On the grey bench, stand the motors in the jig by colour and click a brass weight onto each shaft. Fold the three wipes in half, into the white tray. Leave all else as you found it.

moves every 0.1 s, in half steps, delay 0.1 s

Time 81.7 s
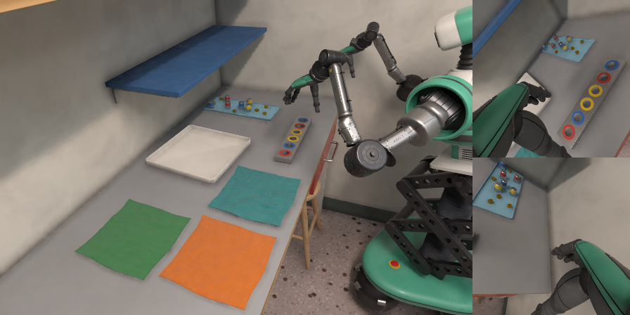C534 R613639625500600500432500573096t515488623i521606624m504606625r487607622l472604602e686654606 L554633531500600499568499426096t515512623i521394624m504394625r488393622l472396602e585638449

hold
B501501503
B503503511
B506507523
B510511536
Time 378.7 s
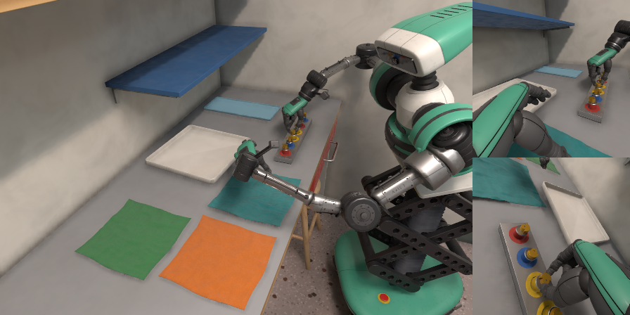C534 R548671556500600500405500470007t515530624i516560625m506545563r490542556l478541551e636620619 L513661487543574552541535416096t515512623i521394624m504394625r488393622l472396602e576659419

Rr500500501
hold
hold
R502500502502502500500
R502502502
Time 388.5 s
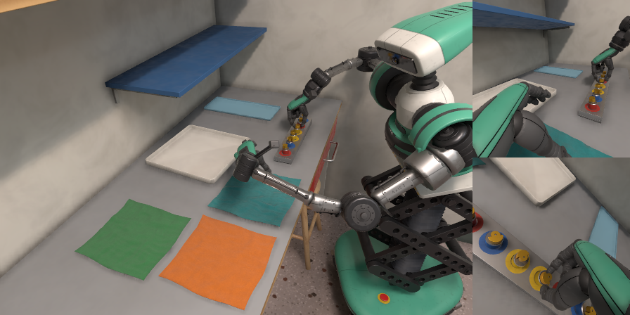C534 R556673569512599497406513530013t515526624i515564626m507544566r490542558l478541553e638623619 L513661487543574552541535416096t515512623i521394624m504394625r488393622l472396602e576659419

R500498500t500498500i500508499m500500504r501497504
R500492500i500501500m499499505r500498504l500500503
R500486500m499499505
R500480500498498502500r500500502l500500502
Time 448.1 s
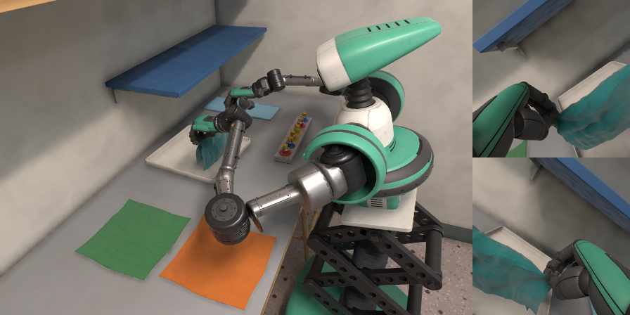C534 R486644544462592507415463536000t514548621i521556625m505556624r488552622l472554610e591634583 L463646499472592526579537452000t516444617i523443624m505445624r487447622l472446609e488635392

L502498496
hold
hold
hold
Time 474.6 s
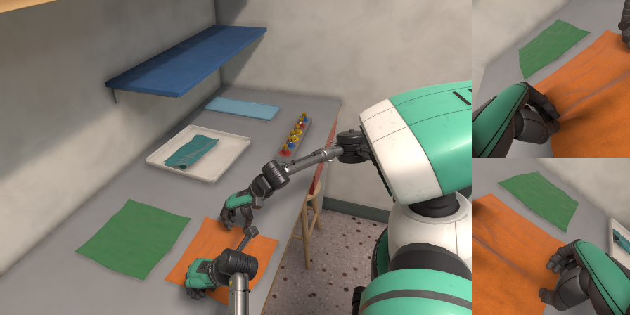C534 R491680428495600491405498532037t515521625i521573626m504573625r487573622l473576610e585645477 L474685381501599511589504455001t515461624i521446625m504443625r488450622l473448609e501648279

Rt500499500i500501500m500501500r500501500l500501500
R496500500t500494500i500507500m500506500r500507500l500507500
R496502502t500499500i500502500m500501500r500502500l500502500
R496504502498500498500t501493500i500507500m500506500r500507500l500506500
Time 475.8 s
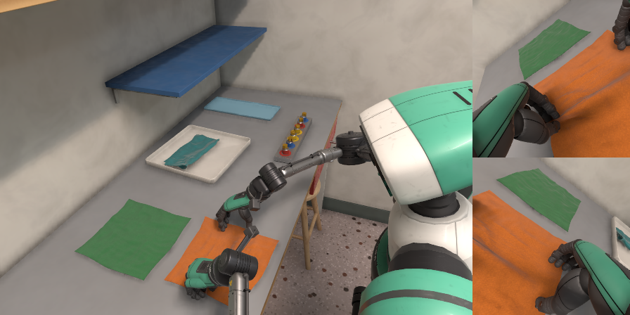C534 R490683428496599490405499532062t515508625i521586626m504585625r487586622l472588609e585646476 L474685381501599511589504455001t515461624i521446625m504443625r488450622l473448609e501648279

hold
Ri500501500m500500501l500499500
R502506498t500501500r500496500l500496500
Rt501512499i500495500m500497500r500495500l500495500
Rt500501499i500499499m500499500r500499500l501500500
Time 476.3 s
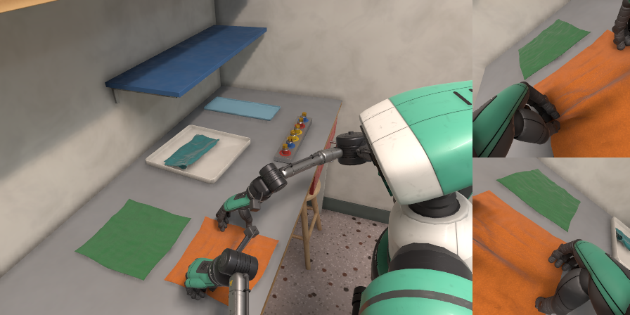C534 R490683428495599491405498532059t515511625i521586626m504585625r487583622l472584609e585646476 L474685381501599511589504455001t515461624i521446625m504443625r488450622l473448609e501648279

Rt501507500i500497500m500496500r500498500l500499500
R504506498t501517497i500491499m500491499r500495500l500495500
Rt500499500i500499500m500499501r500499500l500499500
R506504498500500498500t500498500i500499500m500499501r500497500l500498500
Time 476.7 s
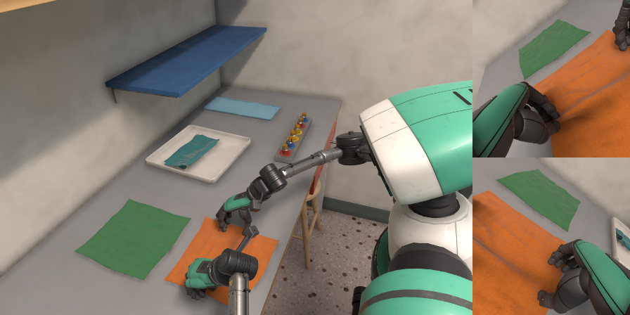C534 R490684428495599491405498532042t516524623i521578625m504583625r487580622l472581609e585646476 L474685381501599511589504455001t515461624i521446625m504443625r488450622l473448609e501648279

Rt499492501i500499500m500494501l500499500
Ri500497500m500492500
R504506498i500499500m500494500
Ri500499500m500499500r500497500l500497500
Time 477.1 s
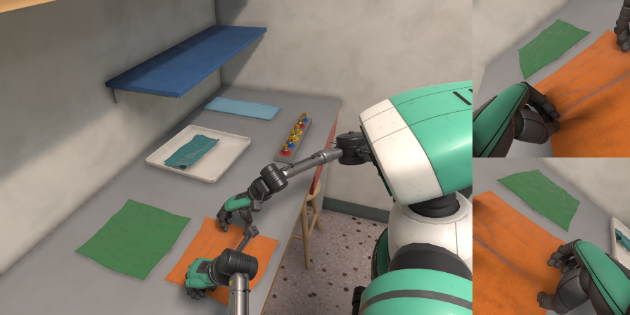C534 R490683428495599491405498532049t515516624i521578625m504583626r487579622l472580609e585646476 L474685381501599511589504455001t515461624i521446625m504443625r488450622l473448609e501648279

R506506498t501516498i500492499m500496499
R506506498t500502500i500497500m500499500r500497499l500497500
Rt501510499i500495500m500495500r500497499l500498500
R506506498t502519495i500489498m500489499r500496500l500496500
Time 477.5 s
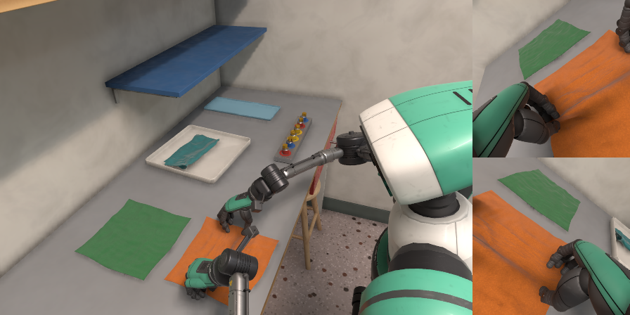C534 R491683428495599491405498532041t515523624i521574625m504584625r487575621l472577609e585646477 L474685381501599511589504455001t515461624i521446625m504443625r488450622l473448609e501648279

Rt500506500i500496500m500497500r500499500l500499500
Rt502522493i500486497m501490499r500498500l500498500
Rt499496502i500500501m500497500r500497500l500497500
Rt499486503i500506501m500488500r500499500l500499500
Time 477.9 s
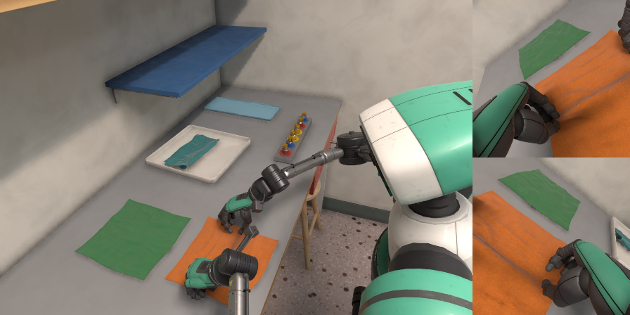C534 R491684428495599491405498532014t517542620i521561623m504581625r487572621l472574609e586646477 L474685381501599511589504455001t515461624i521446625m504443625r488450622l473448609e501648279

Rm500487500
Rm500486500
Rm500488499
Rm500490499
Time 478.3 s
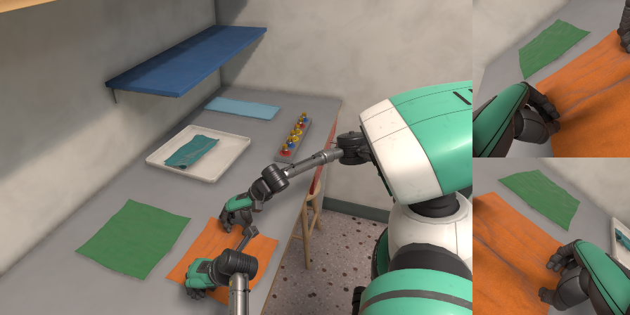C534 R491683428495599491405498532034t515523625i521571625m504572626r487572621l472574609e586646477 L474685381501599511589504455001t515461624i521446625m504443625r488450622l473448609e501648279

hold
Rm500493499
Rm500495499
hold
Rt500502500i500498500m500495499r500498500l500498500
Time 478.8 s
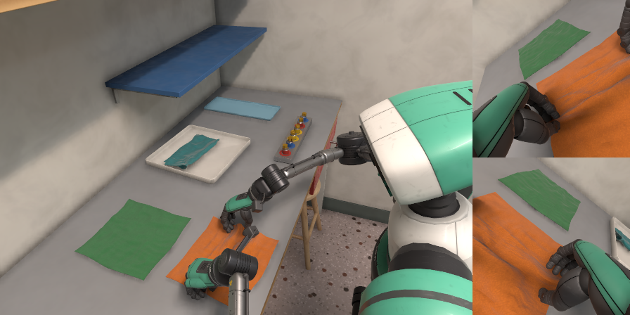C534 R491684428495599491405498532033t515522625i521572625m504568625r487572621l472574609e586646477 L474685381501599511589504455001t515461624i521446625m504443625r488450622l473448609e501648279

R506506498500500500500m500496499
R508504497500500502500i500499500m500495499r500499500l500499500
R508504497t500502500m500499500r500496500l500496500
R506504498500500500500t501515496i500493498m500496499r500493500l500493500
R506504498500500500500t503531489i500484496m500493498
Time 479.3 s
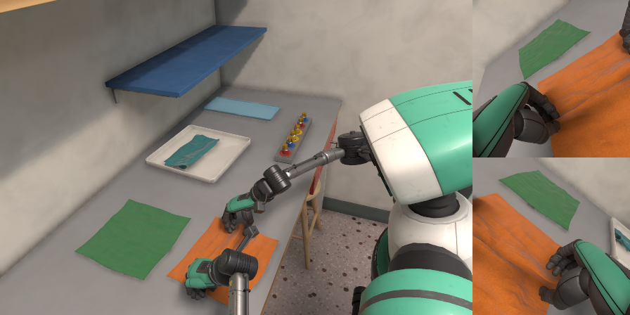C534 R492684427494599491405497532027t515526625i521570625m504566625r487569621l472571609e587646477 L474685381501599511589504455001t515461624i521446625m504443625r488450622l473448609e501648279

R508504497t505543478i499476492m501487495l501496500
R508502497500500500500t505537477i499478491m501486495r500497500l501497500
R506502498t504527483i499481492r500496500l500496500
R504502498t505530480i500478491m500487496
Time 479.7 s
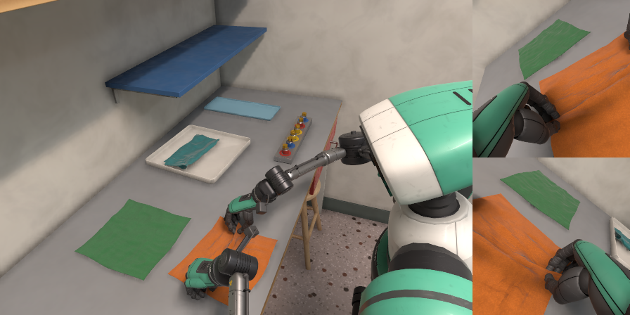C534 R493684427493599492405496532000t517547618i520561623m505561623r487562621l473564609e588646477 L474685381501599511589504455001t515461624i521446625m504443625r488450622l473448609e501648279

R506502498500500502500t505529481i500478491r500497500l500497500
Rt504525485i500480492m500488496r500497500l500497500
R504502498t503519490i500482494m500490497r500496500l500496500
Rt501513494i500486496m500491498
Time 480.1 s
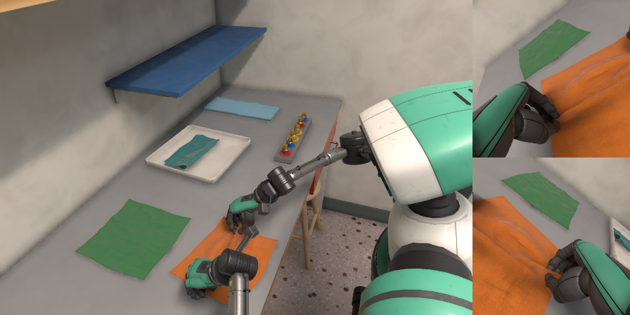C534 R494684427492599492405495532000t516547619i519561624m504560624r487558622l472560609e588646477 L474685381501599511589504455001t515461624i521446625m504443625r488450622l473448609e501648279

Rt501506498i501490497m500494498
Rt500501500i501493498m501495499r500498500l500498500
R502504500500500498500t500500501i501494499m501496499 L500502500500500502500
R502502500498500494500t499496502i501496500m500498500r500501500l500501500 L502500500503500508500t500503500i500498500m500499500r500496500l499496500
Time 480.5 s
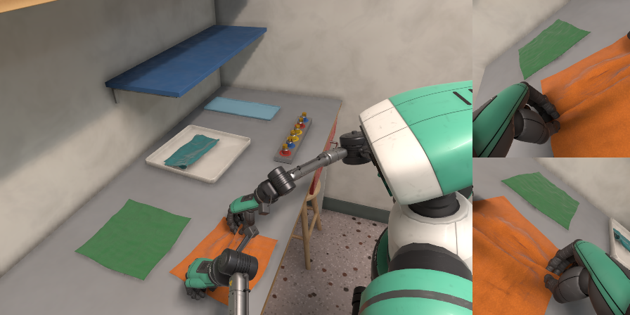C534 R494684427492599492405495532000t517544621i521560625m504559625r487555622l472557609e588646477 L474685381501599511589504455001t515461624i521446625m504443625r488450622l473448609e501648279

R500502500495500488500t498490503i500501500m500502500r500506500l500507500 L500496500505500512500t500504500i500497500r500493500l500494500
R500502500491502481500t498486503i500505500m500505500r500510500l500508500 L496494502505500510500t500510500i500490500m500493500r500485500l499487500
R502500500490502477500t499487502i500506500m500506500l500508500 L492494503t500510501m500493501l500492500
R506500498493500484500t500493501m500506501l501505500 L490496505500500500500t500507500l500492500
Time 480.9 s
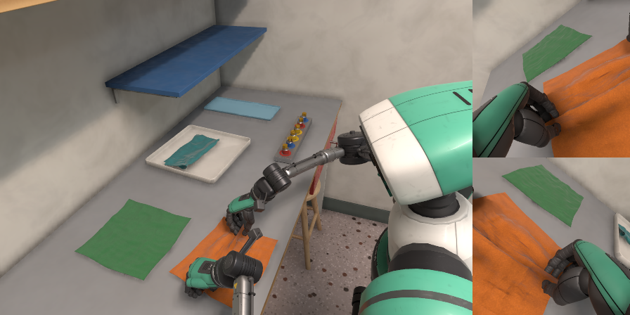C534 R494684426503599488406507532016t515531624i521563625m504563624r487564622l472564609e585646477 L473685381495599513589510455016t515469624i521438625m504437625r488437622l472437609e502648278

R508502495498500498500 L490498505498500496500l500496500
R508504495503500508500 L494502504498500494500
R506504498505500512500 L496504502497500492500
R506506498507500514500m500501501 L498506500497500492500
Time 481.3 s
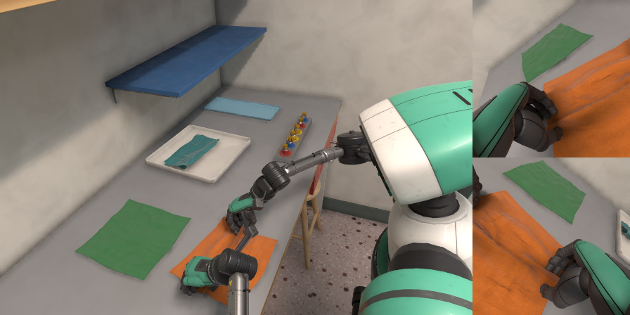C534 R495683426501599489405504532021t515529624i521565625m504566625r487565622l473567609e586646477 L472685382499599511589506455021t515471624i521436625m504435626r488434622l472433609e501648280

R506506498507500514500 L498504500498500494500
L498504500498500496500
R502504498500500504500m500500501 Lt499500501
Rt500502500m500500501r500498500l500498500 L500504500t499499501
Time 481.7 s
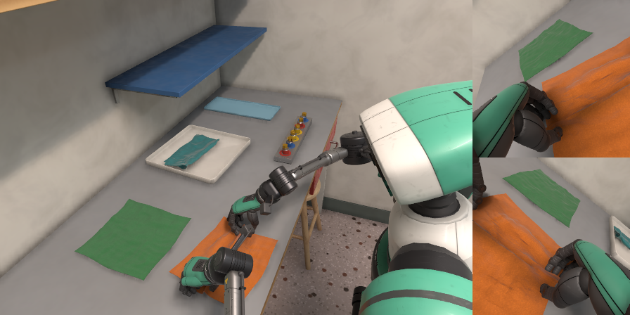C534 R496684426494599492405497532021t515529624i521565625m504567625r487565622l473567609e589647477 L471685382502599510589503455021t515472624i521436625m504436625r488434622l472433609e501648281

Rt501510497i500496499m500498499r500496500l500496500
Rt501516495i500493498m500496499
Rt501515495i500493498
R504504498t500507498 L504504498t499498500m500501500r500501500l501501500
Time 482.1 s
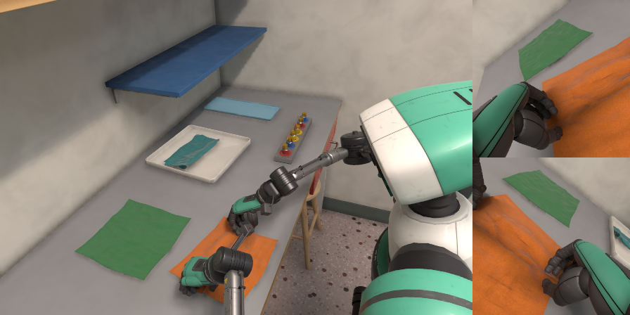C534 R496684426493599492405496532005t516543620i521559623m504566625r487561622l473563609e589647477 L471685382502599510589503455021t515471625i521436625m504435625r488434622l472433609e501648281

R506504498t502514494i499492497m500493498r500499500l500499500 Lt500494499i499501500r500505500l501504500
R506504496t503521489i499487495m500491497 L506504498t501487497i499505499m500504499r500506500l500506500
R506504496t505532479i499479491m501487495r500498500l500499500 L504504498t502475490i499512496m500507497r500506500
R506502496500500500500t506533478i499477490m501487495l500498500 L506504498500500502500t504465482i499519493m500511495l500503500
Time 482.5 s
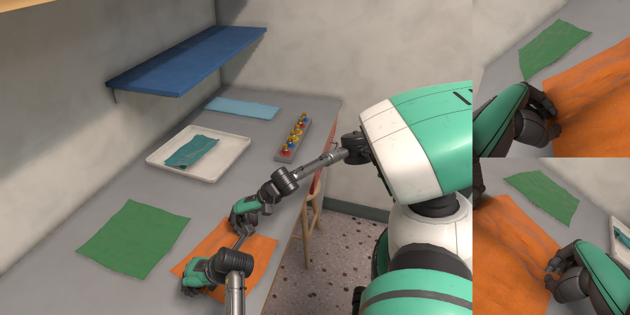C534 R496684425493599492405496532000t516546620i521560624m504563624r487560622l473562609e589647477 L472685381502599510589503455004t516458622i520441624m504438625r488440622l472438609e501648280

R508502497t506534476i499475489m501487495r500498500 L506502498t506462475i499522490m501514494l500502500
R508502495502500502500t506535475i499474488m500486495r500498500l500498500 L506500498t506465475i499522489
R508504495t506535474i499473487r500498500l500498500 L506500498502500502500i498524488m501510496r500502500
R506504498500498502500t506536474i500472487m500486494r500498500l500497500 L506500498t505468476i495525488m500510496r500503500l500502500
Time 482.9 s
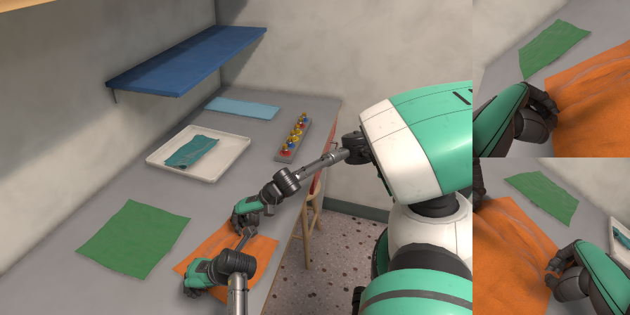C534 R497684425492599493406495532000t516547620i520561624m504561624r487558622l473560609e590647478 L473686381501599511589504455000t517450618i525441624m505443623r488442622l472440609e501648279

R506504498i500471487m500485494r500498500 Lt505468476m500511495l500503500
R504504498500500500500 Lt505470478i496525489m500511496r500502500
Rr500498500l500499500 Lt505472481i497524490m501510497r500502500
Rt506534477i499472488l500499500 Lt504475484i497522491m501509497l500501500
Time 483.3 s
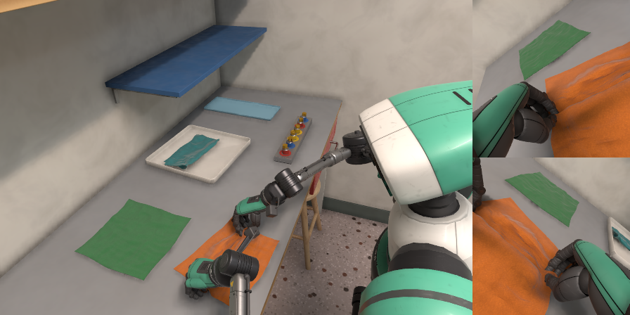C534 R498684425491599492405494532000t516547620i520560625m503560624r487556622l472558609e591647478 L474686381500599511589505455000t516450619i522441625m504444623r488445622l472443609e501648279

Rt507537473i499471486 Lt506468477i498527487m501512495r500502500l500502500
Rt507538472i499470485m502485493r500499500l500499500 Lt506466474i496528486m500513494
Ri498470485r500499500l500499500 Lt506466474i492526486r500502500
Li496528485
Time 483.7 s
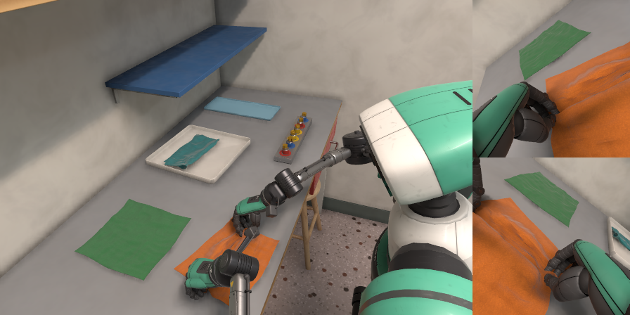C534 R498684425491599493406494532000t516546621i521560625m504560624r487554622l472556609e591647478 L474686381500599511589505455000t514448618i523442625m503444624r488447622l472445609e501648279

Rt507539471l500499500 Lt508466474m502514494l500501500
Rr500499500 Li497529485
hold
Rm501484493
R500500498 L500498498
R500496498i498469485 L500496498
R500492498 L500490498
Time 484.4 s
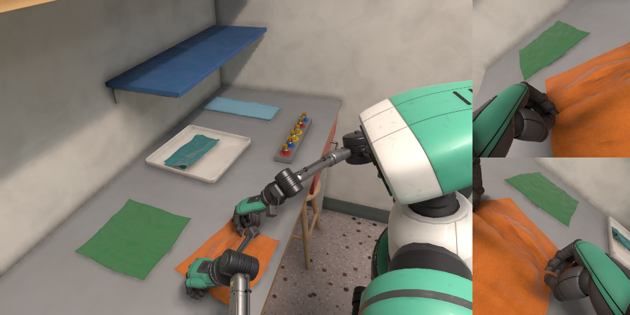C534 R498683425491599492405494532000t517546621i521560625m504560625r487553622l472555609e591647478 L474685381500599511589505455000t514448619i522441625m502444624r488448622l472446609e501648279

R502488498l500499500e496490504 L500486498
R502482500t506540471i498469484r500499500 L500480500t509466474
R500478500i497468484m501485493 L500478500
R498474500 L500474500m503514493
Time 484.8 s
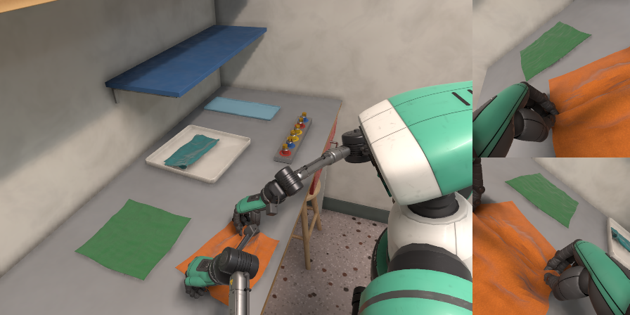C534 R498681425491599492405494532000t518548620i521561626m504558624r487552621l472555609e590645478 L474682381500599511589505455000t514448619i522441625m502444624r488448622l472446609e501647279

R500472500 L500474500
R500472500l500499500 L500472500
R500474500i497467483 L500474500
R500484500 L500484500t508466473
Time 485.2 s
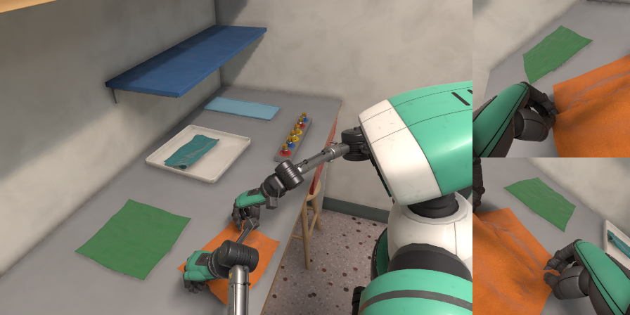C534 R498676425491599492405494532000t518548621i522561626m505557625r487552622l472554609e589644479 L474677381500599511589505455000t514448619i522441625m504444625r488448622l472446609e500646280

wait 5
L500500498
hold
hold
hold
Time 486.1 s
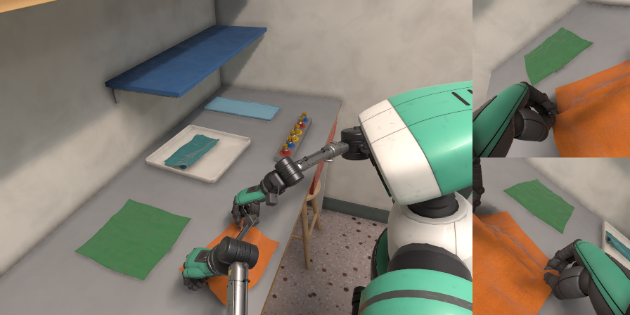C534 R498674425491599492405494532000t518548621i521561626m505557625r487552622l472553609e589643479 L474676381501599511589505455000t514448619i522441625m504444625r488448622l472446609e500645280

R500508500 L500504498
R500518500 L500508498
R500526500 L500512500
R502528500 L500512500
R502528500 L500512500
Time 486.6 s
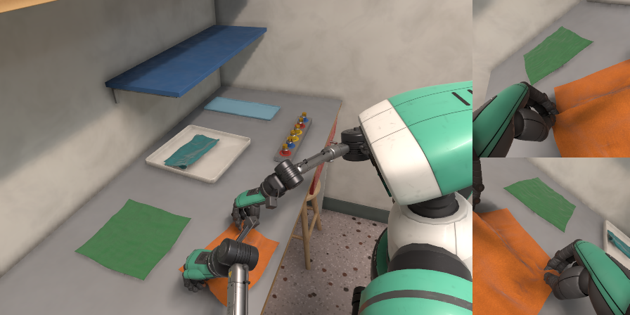C534 R498678425491599492405494532000t518548621i521561626m505557625r487552622l472553609e589645478 L474678381501599511589504455000t514448619i522441625m504444625r488448622l472446609e500646280

R502526502 L500512500
R500522500 L500510500e500496498
R500516500 L500508500
R500512500
